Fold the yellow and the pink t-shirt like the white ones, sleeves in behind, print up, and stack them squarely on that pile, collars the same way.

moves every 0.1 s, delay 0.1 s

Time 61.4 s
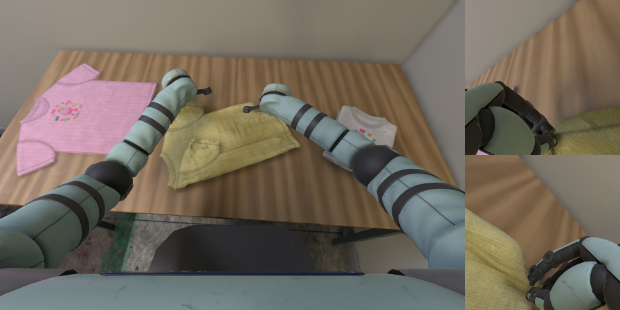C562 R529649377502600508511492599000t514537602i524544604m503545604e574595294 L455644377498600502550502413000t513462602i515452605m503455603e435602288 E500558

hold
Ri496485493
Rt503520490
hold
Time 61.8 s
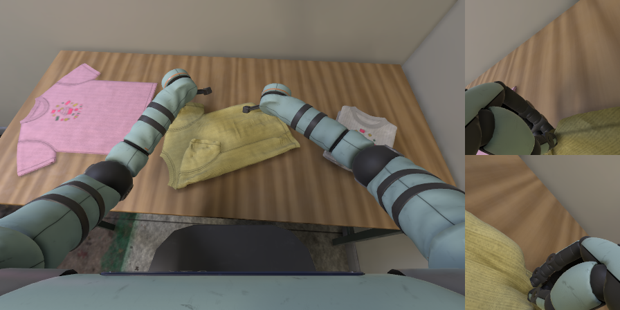C561 R529649377501600508510492599000t513538602i519545605m504545604e574595294 L455644377498600502550502413000t513462602i515452605m503455603e436602288 E500558

Ri498483492
Rt504520489
R501501499
R501500499m500492496
R501497498
R501493497
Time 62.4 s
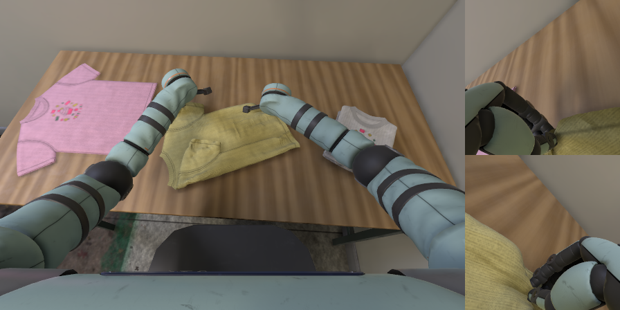C562 R529649377501600508510492599000t513538602i519546605m504545604e574595293 L455644377498600502550502413000t513462602i515452605m503455603e435602288 E500558

R501491497
R501490497
R500491498
R500493498
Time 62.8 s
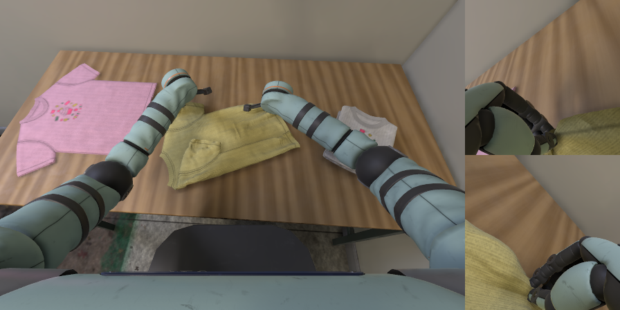C562 R529646376502600508510492599000t512538602i519546605m504545604e575595293 L455644377498600502550502413000t513462602i515452605m503455603e435602288 E500558

R500495498
R500497499
hold
hold
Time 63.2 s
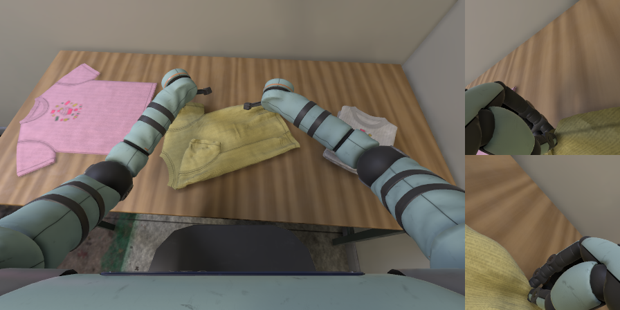C562 R529644376502600508510492599000t512538602i519546605m504545604e576595293 L455644377498600502550502413000t513462602i515452605m503455603e435602288 E500558

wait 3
R500497499
R500495499
R500492499
R500491499
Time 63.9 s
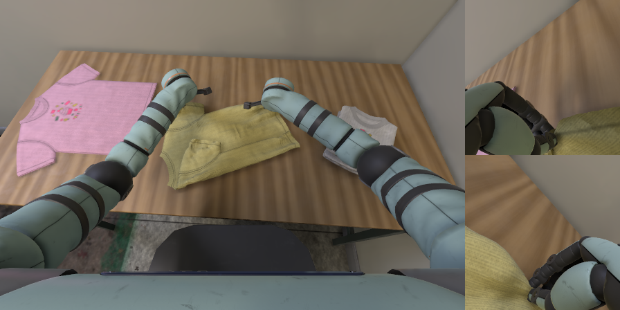C562 R529644376502600508510492599000t512538602i519546605m504545604e576595293 L455644377498600502550502413000t513462602i515452605m503455603e435602288 E500558

R501492499
R500494499
R500496499t503514493i498487494m500495497
R500497500t501502499i498497498m500500499
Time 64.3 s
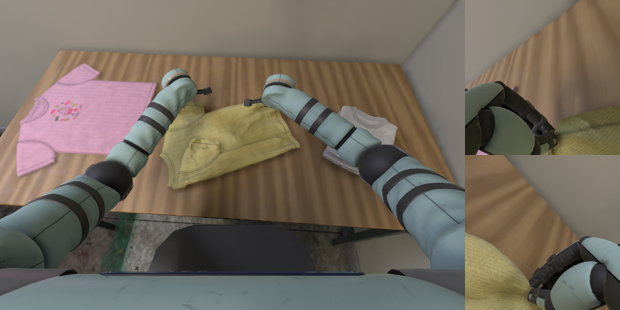C562 R529641376502600508510492599000t512538602i519546605m504545604e576595293 L455644377498600502550502413000t513462602i515452605m503455603e435602288 E500558

Rt500491502i499505500m500506501
R500498500i498504500m500505501
R500498501t501486502i499508500m500509501
Rt500494501i499503501m500503501
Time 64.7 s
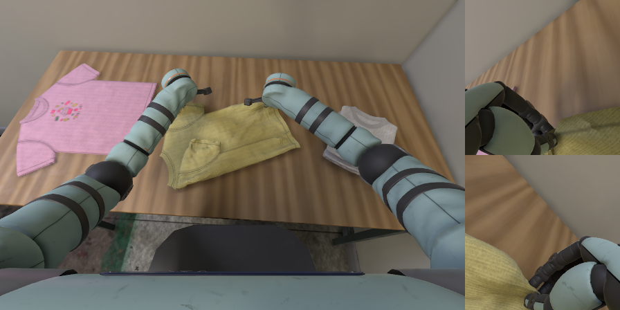C562 R530641376502600508510492599007t513530604i518550605m503550605e576594293 L455644377498600502550502413000t513462602i515452605m503455603e435602288 E500558

R500497500t500493500i500506500m500506500 L500495497501501500500
R500497500t500498500i500502500m500502500 L501491495502502501500e494500499
R500497500t500494500i500506500m500506500 L503486493502503502500e493501497
R500497501t500498500i500502500m500502500 L504482491503503502500
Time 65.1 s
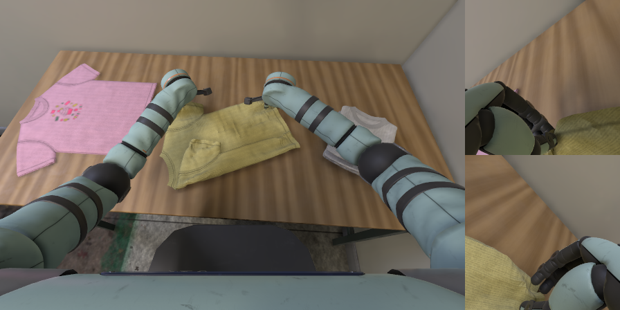C562 R530640377502600508510492599019t513523604i517555605m503555605e576594294 L456641376497600504548505412000t513462602i515452605m503455603e434603287 E500558

Rt500493500i500507500m500506500 L504482489503503501500
R500498500t500498500i500502500m500502500 L504483488503504501500
R500497500500499500500t500495500i500505500m500505500 L504485488502503501500
R500495500500498500500t500498500i500502500m500502500 L505487487501502501500
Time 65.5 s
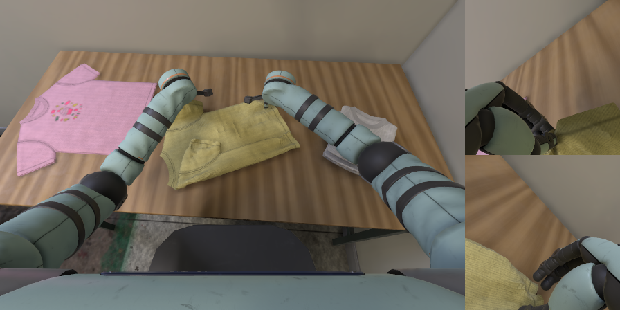C562 R529640378501600508510492599029t513518604i517561605m503560605e576594294 L457634372496600509543510410000t513462602i515452605m503455603e432606283 E500558

R499494501499498500500t500496500i500504500m500504500 L506488486502502501500
R499492502499497501500t500498500i500502500m500502500 L505489485502502501500
R499490502499496501500t500496500i500503500m500503500 L505491485501502501500
R499488502498495500500t500498500 L505492485501501501500
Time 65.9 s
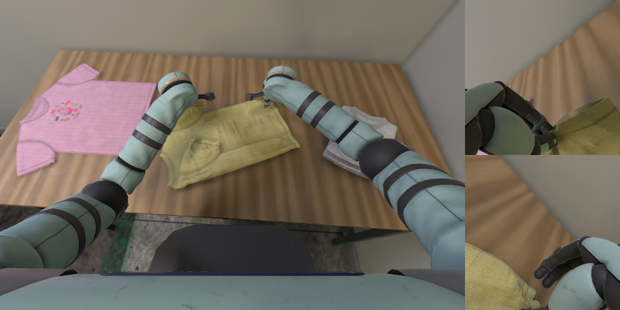C562 R529638379500600506506494600037t512515604i518564605m503564606e576592295 L460630366495599511540512409000t513462602i515452605m503455603e432609279 E500558

R499487503498495500500t500497500i500503500m500503500 L505493485501501501500e499504493
R499488504498495500500i500502500 L506494485501502501500e497504494
R498488503498495500500t500497500i500502500m500502500 L506495484501502501500e495503494
R498488503498495501500i500502500m500502500 L505495483501502501500e492502495
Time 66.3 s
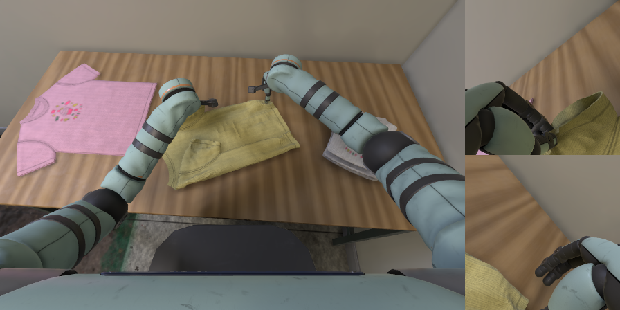C562 R528633381500600503498497600042t512512604i518567605m503567606e577589298 L462627360494599513538515409000t513462602i515452605m503455603e432611276 E500558

R499489502499495501500t500497500i500502500m500502500 L505495484e494502495
R499491502499496500500i500502500m500502500 L505496486501501500500
R499493501t501498500i500502500m500502500 L504497490501501500500
R499495500499499500500 L503498493
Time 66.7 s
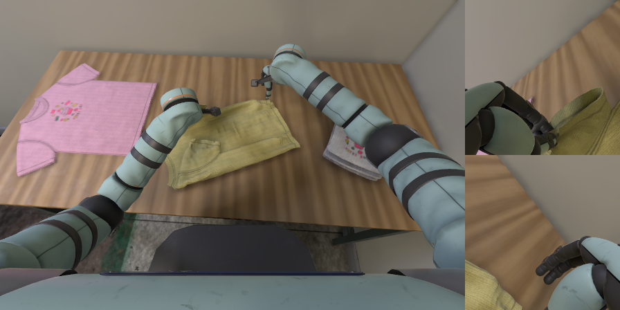C562 R528629382500600501492499600047t512509604i518569605m503569606e577586299 L464626354493599515536517408000t513462602i515452605m503455603e430613273 E500558

L501498496
R500498499500499500500t500499500
hold
hold
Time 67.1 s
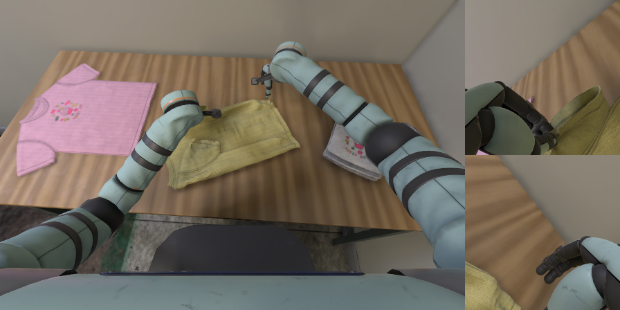C562 R528629382500600500491500600049t513508604i518570605m503570605e577586300 L465626353493599515535517408000t513462602i515452605m503455603e430613272 E500558

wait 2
L503499492501501501500
L506499484502502502500
L507499482502502501500
L506500482502502501500
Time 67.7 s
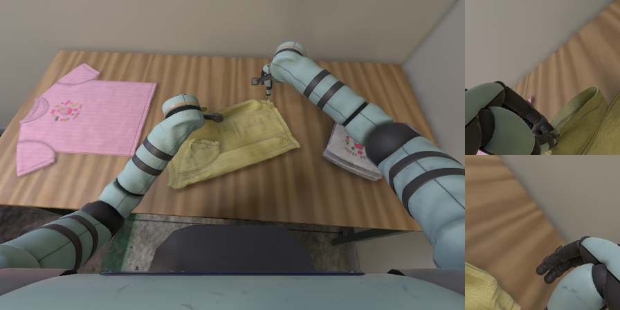C562 R528629382500600500491500600050t513508605i518570605m503570605e577586300 L466626349492598517534518408000t513462602i515452605m503455603e430614269 E500558

L506501483501502501500
L506503483501502501500
L506504484502502501500e495503491
L505504484e494502492
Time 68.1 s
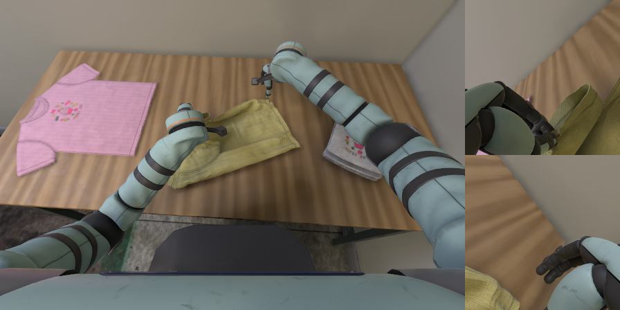C562 R528629382500600500491500600050t513508605i518570605m503570605e577586300 L469627342491598519531521407000t513462602i515452605m503455603e430617264 E500558

L505504485501502500500e496502492
L505506486501502501500
L504507486501502501500
L504508487501502501500
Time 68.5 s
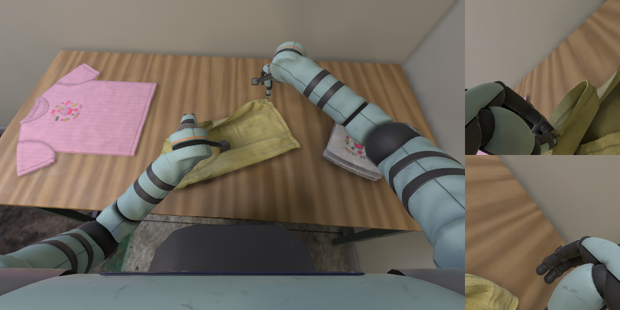C562 R528629382500600500491500600050t513508605i518570605m503570605e577586300 L471630336490597522528524407000t513462602i515452605m503455603e428618260 E500558

L504508488502502501500
L504508489
L503509489501502500500
L503510490502502501500
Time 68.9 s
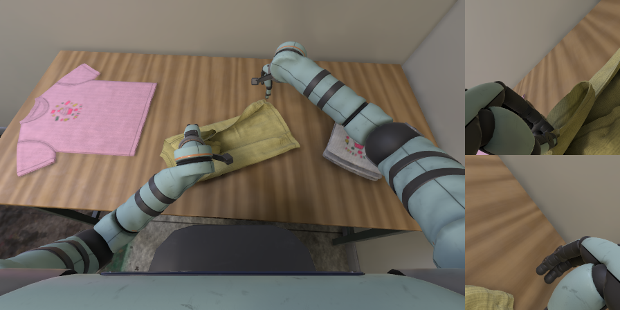C562 R528629382500600500491500600050t513508605i518570605m503570605e577586300 L473634331490597524525526407000t513462602i515452605m503455603e426619256 E500558

L503510492502502501500
L502510493e493498500
L501506496500501500500e495498501
Le498500501
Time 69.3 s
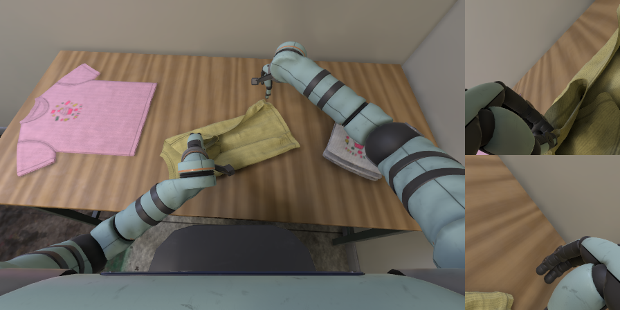C562 R528629382500600500491500600050t513508605i518570605m503570605e577586300 L474639328489596526522528407000t513462602i515452605m503455603e423619254 E500558

hold
hold
hold
hold
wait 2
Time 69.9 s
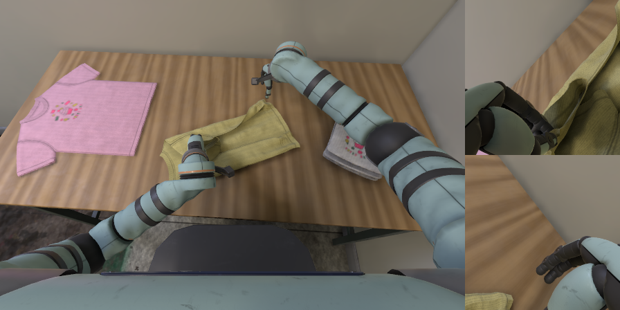C562 R528629382500600500491500600050t513508605i518570605m503570605e577586300 L474639328490596526522528407000t513462602i515452605m503455603e422619254 E500558

R500499499t500497500i500503500m500503500
R499500500499499500500
R499502500498497500500t500495500i500505500m500505500
R499504500498496499500t500498500i500502500m500502500
R498505500498495499500t500495500i500505500m500505500
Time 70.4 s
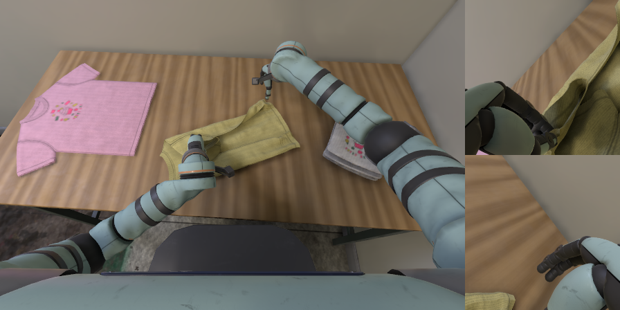C562 R528630383500600498488502599057t513504605i518574605m503574606e576585301 L474639328490596526522528407000t513462602i515452605m503455603e423619254 E500558

R498506500498495500500t500497500i500503500m500503500
R498506500498495500500t500495500i500505500m500505500
R498507501497495499500t500497500i500502500m501503500
R498508501498495499500t500495500i500505500m501505500
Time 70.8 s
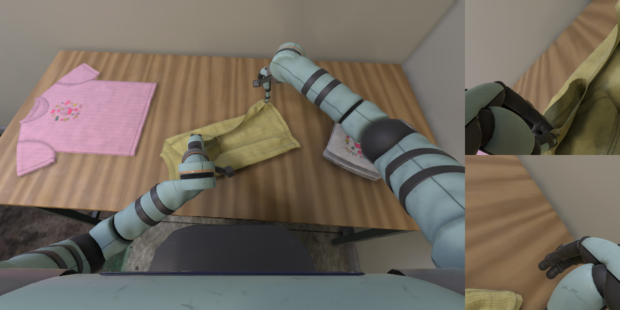C562 R527633383501600495480505598066t513500605i518579605m503579606e574585301 L474639328490596526522528407000t513462602i515452605m503455603e423619254 E500558

R498508500498496500500t500497500i500503500m500503500
R499508499498497500500t500495500i500505500m500505500
R499507499
R499508499500499500500
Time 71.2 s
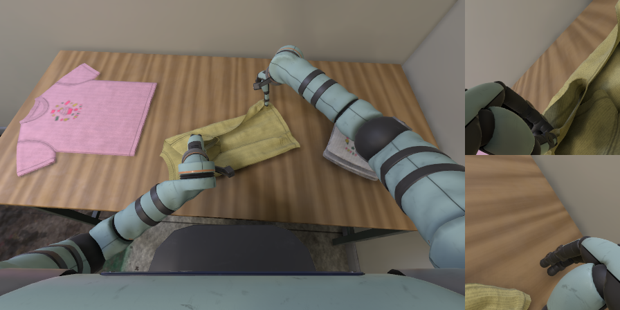C562 R526638383502600492475509596077t513494605i518585605m503584606e571584302 L474639328490596526522528407000t513462602i515452605m503455603e423619254 E500558

R500509499
R500510498
R501511498
R501511498
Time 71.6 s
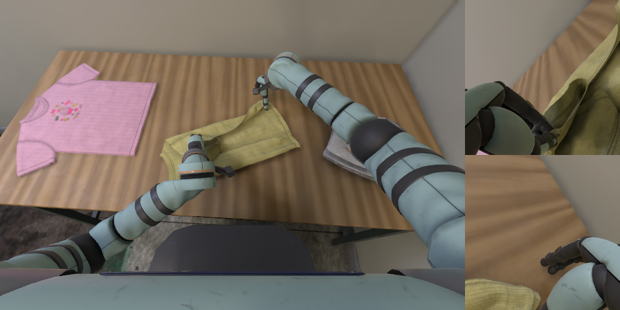C562 R526642383502600491474509596080t513493604i518586605m504585606e569585302 L474639328490596526522528407000t513462602i515452605m503455603e423619254 E500558

R500510497
R500507497
R501503497t500502500i500498500m500498500
R501500497t500504501i500499500m500499500
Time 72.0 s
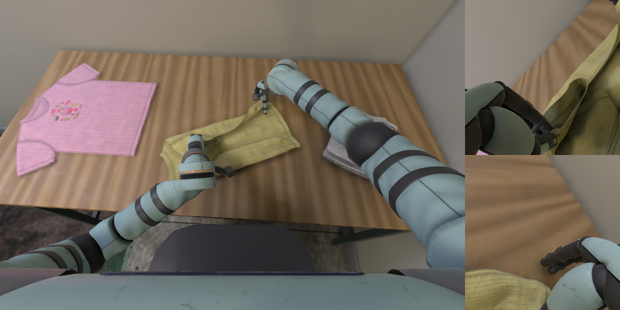C562 R526647383502600491474509596079t513493604i518585605m504585606e568587301 L474639328490596526522528407000t513462602i515452605m503455603e423619254 E500558

R501499497t500509502i500495501m500497500
R501499496t500502500i500497500m500497500
R502499496t500505501i500496501m500498500
R502498495t500497499i500501499
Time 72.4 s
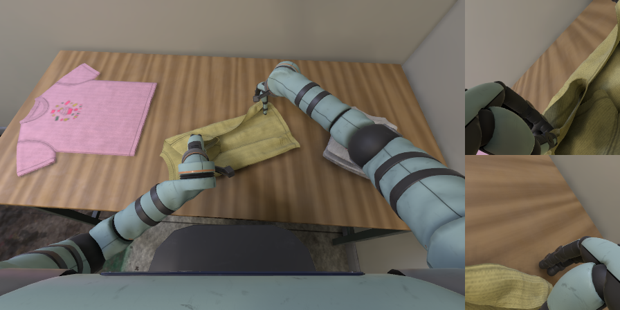C562 R527647382502600492474509596069t513499606i518581606m504582606e569587300 L474639328490596526522528407000t513462602i515452605m503455603e423619254 E500558

R502498495t500500499i500498499m500496500
R503498495
R503498495t500502500i500496500m500496500
R502499495t500503500i500496500m500496500e505499500
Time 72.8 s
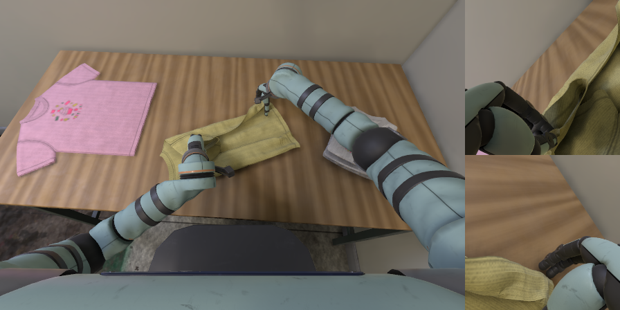C562 R528647380502600492474509596066t513499605i518578605m504579606e571589299 L474639328490596526522528407000t513462602i515452605m503455603e423619254 E500558

R502499495t500503500i500495500m500495500
R503498495
R502498495t500502500i500496500m500496500
R502497495t500503500
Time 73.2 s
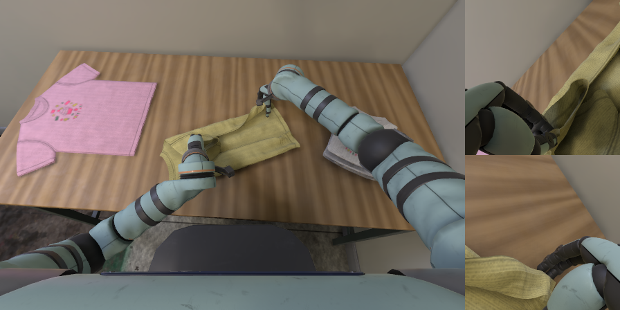C562 R529647378502600492474509596058t513503605i518573605m504574606e574589299 L474639328490596526522528407000t513462602i515452605m503455603e423619254 E500558

R502495495501500500500i500497500m500497500
R503494495t500503500
R503493495501500500500t500503500i500497500m500497500
R503491495502500501500i500498500
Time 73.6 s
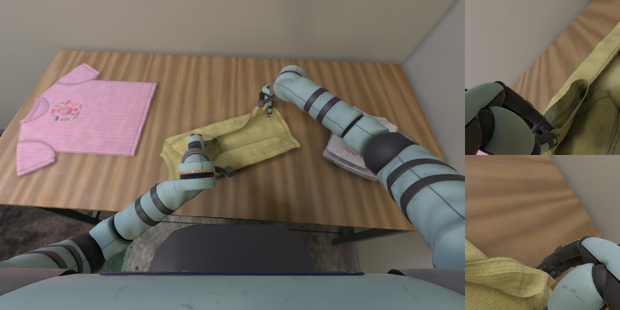C562 R530646377502600493474508596052t513506605i518570605m504571606e577589297 L474639328490596526522528407000t513462602i515452605m503455603e423619254 E500558

R503490495502500501500t500503500i500497500m500497500
R503491495502500500500
R502492496t500503500i500497500m500497500
R501493497501500500500t500503500
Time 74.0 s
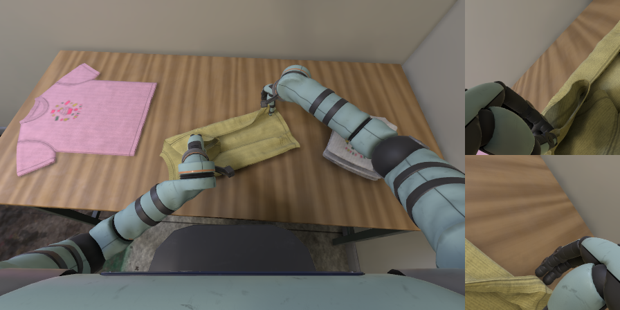C562 R531643375501600496474505597046t513508605i518567605m504567606e581590296 L474639328490596526522528407000t513462602i515452605m503455603e422619254 E500558

R501495498t500503500i500499500
Rt500500499i500499500
Rt500505499i500495499m500497499
Rt500501500i500499500m500499500
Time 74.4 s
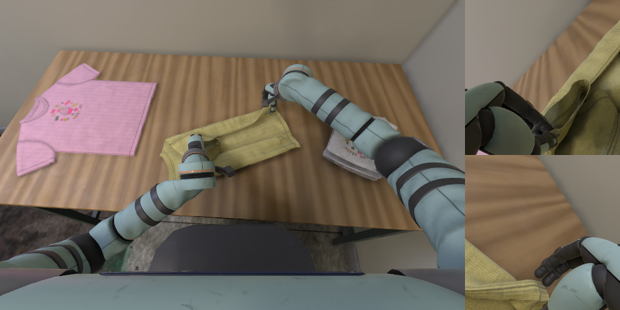C562 R532641375501600496474504597042t513511605i518565605m504566606e582590295 L474639328490596526522528407000t513462602i515452605m503455603e422619254 E500558

Rt500501500i500502500m500501500
hold
hold
hold
R499498499t500501500i500499500m500499500
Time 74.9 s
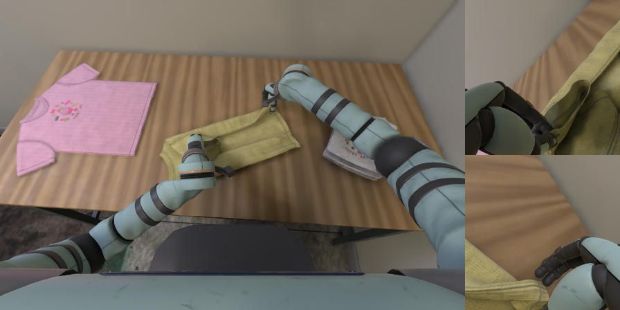C562 R532641375501600496474504597041t513513604i518566605m504566605e582590295 L474639328490596526522528407000t513462602i515452605m503455603e422619254 E500558

Rt500507500i500496500m500497500
R499499499t500502500i500498500
Rt500505500i500495500m500495500
R499499499t500502500i500499500m500499500
R498500500t500509498i500495499m500497499
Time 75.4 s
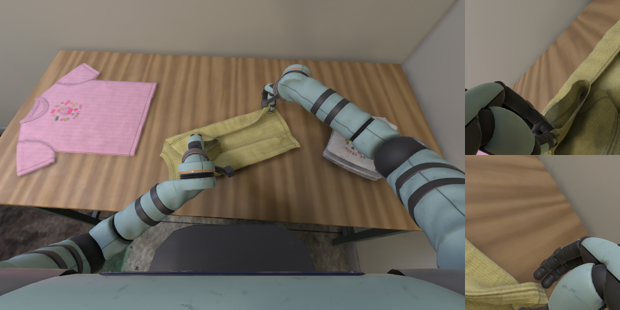C562 R531642375501600496474504597032t513517604i518562605m504562605e582590295 L474639328490596526522528407000t513462602i515452605m503455603e422619254 E500558

R497501501t500501500i500498500m500497500
R496502501t500502500i500496500m500495500
R497501500t500504500m500499500
Rt501516496i500491498m500496498
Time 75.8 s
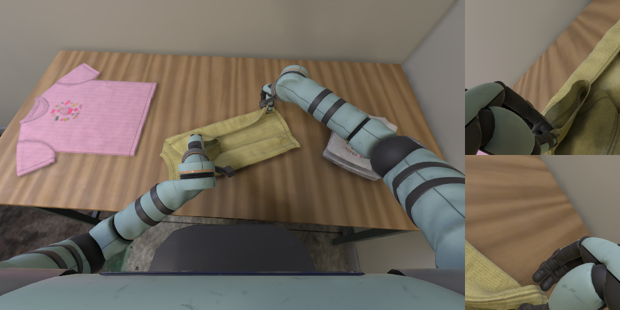C562 R530643375501600496474504597025t513521604i518558605m504558605e581590296 L474639328490596526522528407000t513462602i515452605m503455603e423619254 E500558

Rt502523492i500486496m500493497
Rt502520492i500486495m500492497
Rt501511496i499492498m500494499
Rt501510496i499492497m500496499
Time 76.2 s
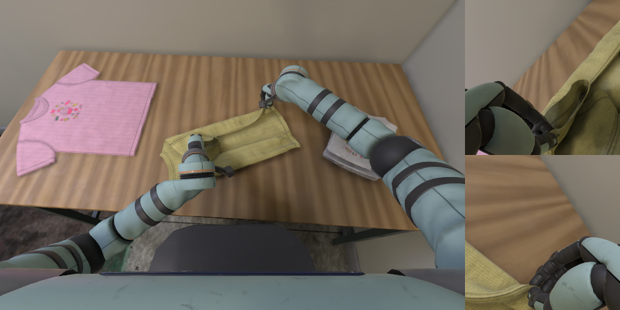C562 R530643375501600496474504597000t514537600i518549603m504551602e580590296 L474639328490596526522528407000t513462602i515452605m503455603e422619254 E500558

Ri499491497m500497500
Rt501512495i500489496m500496500
hold
Rt502514494i500487495m500496499
Rt502515493i499486495m500495499
Ri499485494m500495498
Rt502516492m500495498
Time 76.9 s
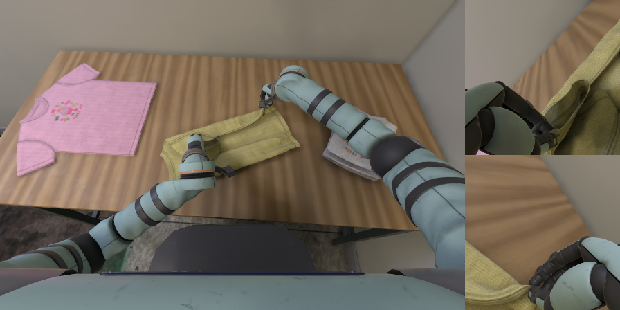C562 R530643375501600496474504597000t514539601i518548604m504547603e580590296 L474639328490596526522528407000t513462602i515452605m503455603e422619254 E500558

Ri498485494m500495498
hold
Rt502517492m500494498
Rt503517491i499485493
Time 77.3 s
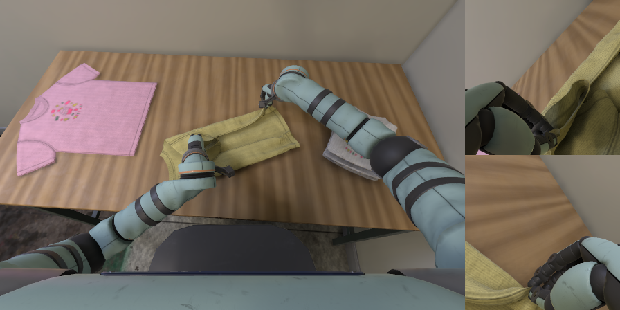C562 R530643375501600496474504597000t513539601i518547604m503546603e580590296 L474639328490596526522528407000t513462602i515452605m503455603e423619254 E500558

Rt503518491m501494498
Ri500484493
hold
hold
Rt504519490m501493497
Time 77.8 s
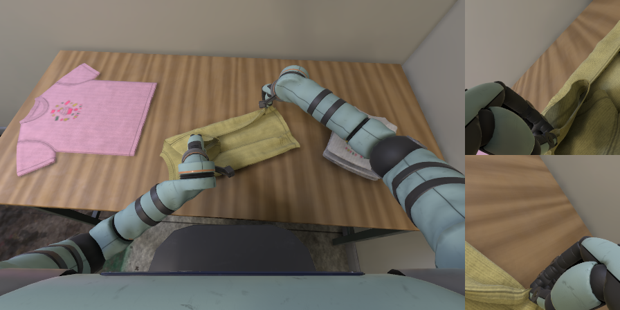C562 R530643375501600496474504597000t512539602i514547604m503545604e580590296 L474639328490596526522528407000t513462602i515452605m503455603e423619254 E500558

Ri502484493
hold
R500498499501500501500
R501497499 L500498498
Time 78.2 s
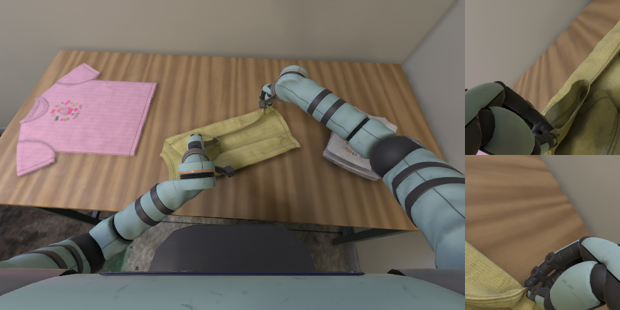C562 R530643375501600496474504597000t516539602i523544604m504545604e580590296 L474639328490596526522528407000t513462602i515452605m503455603e423619254 E500558

R503495497502500500500t500520490
R504494496503500500500i493488494 L500499497
R505494496503499501500t500520489 L500500496
R505493495503499501500i494486493m500493496 L500500496
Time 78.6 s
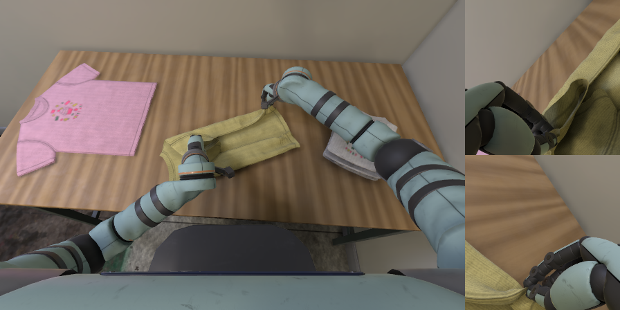C562 R531641375500600500474500597000t515540602i522545604m504544604e583591294 L474639327490596526522528407000t513462602i515452605m503455603e423619253 E500558

R505493495504500501500i496485493 L501499496
R505494495504500502500i497484492 L501499496
R506495495504499502500 L501500497
R506496495505499501500i500482492m500493497 L500500497
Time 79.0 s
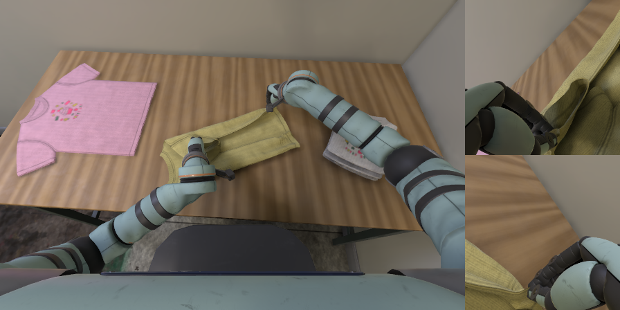C562 R533639373498600505473494596000t515540602i518546605m504544604e587592291 L475640326489596526522528407000t513462602i515452605m503455603e423619252 E500558

R505499494505499501500i498483492 L500500497501500500500
R506501493505499502500 L500501497
R506503492506499503500t502520489 L501502496
R507505491507499503500 L501502496501501501500
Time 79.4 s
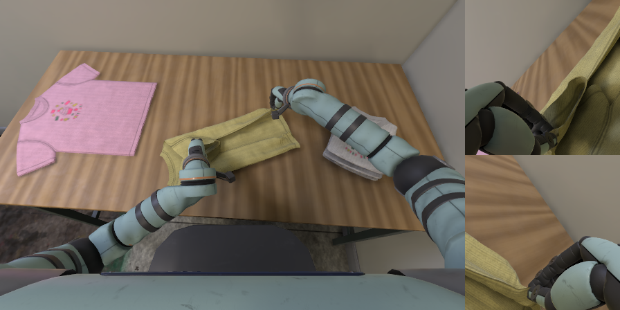C562 R536640371495599513472486595000t514539602i516546605m504544604e592594287 L475640325490596527522529407000t513462602i515452605m503455603e422619252 E500558

R507506491508499502500 L501503496
R506507491507499502500 L500503497501501501500
R506506491506499503500 L500503497
R505505492506499503500 L500502498501501500500
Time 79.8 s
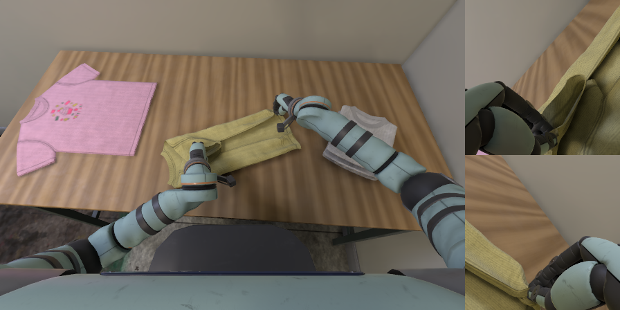C562 R539643368491597523471475593000t514539602i516546605m504543604e596598280 L475642324488595529520530407000t513462602i515452605m503455603e421619251 E500558

R504504494505499502500 L500501498
R502503496503499501500 L500501498
R501501497502500500500
hold
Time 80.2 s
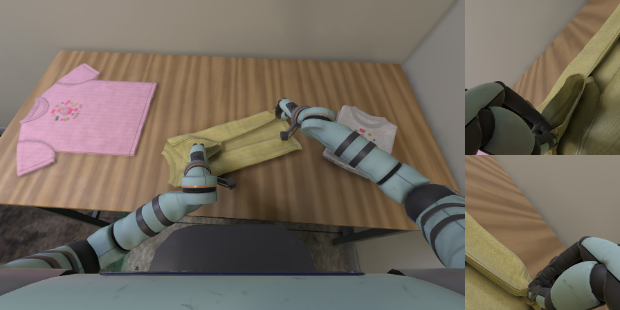C562 R540645366488595529471469590000t514539602i516546605m504543604e598600275 L476643323489595529520531407000t513462602i515452605m503455603e421619251 E500558

hold
Ri500482492
hold
hold
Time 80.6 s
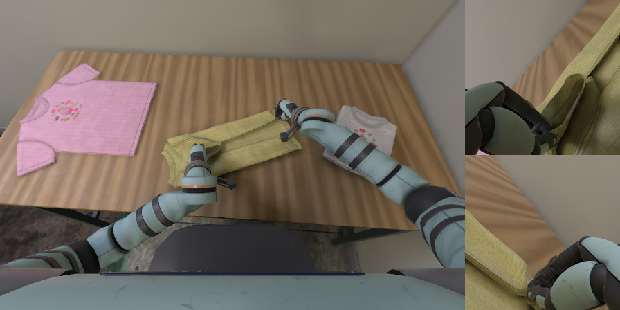C562 R540645366489595529471468590000t514539602i518545605m504543604e598601274 L476643323489595529520531407000t513462602i515452605m503455603e421619251 E500558

Rt502522488i498483491m500493496
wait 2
R500497499499500500500t502519490i498484492m500494497 L500498498499501500500t503483492i502516494m501505498
R500497498498500499500t500508496i499491496m500498499 L500497497498501500500t501493498i502509497m501501500
R500497497498500499500t499494501i500502499m500505501 L500497497498501499500t499505502i502500500m500496501
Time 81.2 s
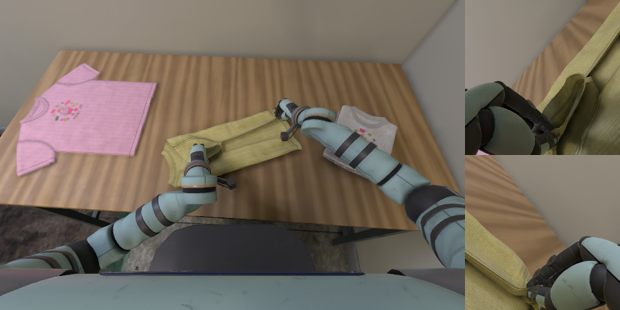C562 R540645366489595528471470591000t515539602i519545605m503543604e598601274 L476643323489595528519530406000t514462602i517452605m504455604e421619251 E500558

R500497496498500499500t498491502i499503500 L501497497498501499500t498510502i500497500m500494501
R501497496498500499500t499485502i499507500m501511501 L501497497498501499500t498514502i500494500m500491501
R501497497497500499500t499490502i499504501m500505501 L500497497498501499500t499508501i500497500m500496501
R500497497497500499500t500491500i500507500m500507500 L500497497497501499500t500507500i500495500m500495500
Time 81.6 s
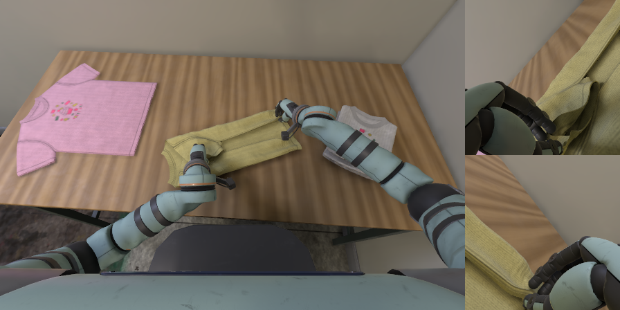C562 R541644364490596526470472591006t513531604i518549605m503549605e599600275 L476643322491596526518527405009t513471604i518449605m504449605e421619250 E500558

R500496497498500499500t500498500i500502500m500502500 L500497497t500503500i500497500m500498500
R501496497498500499500t500495500i500505500m500505500 L501497496498501500500t500505500i500495500m500495500
R501496497498500499500t500498500i500502500m500502500 L501497496498501500500t500502500i500497500m500497500
R500497497498500499500t500495500i500506500m500506500 L500497497498501499500t500505500i500495500m500495500
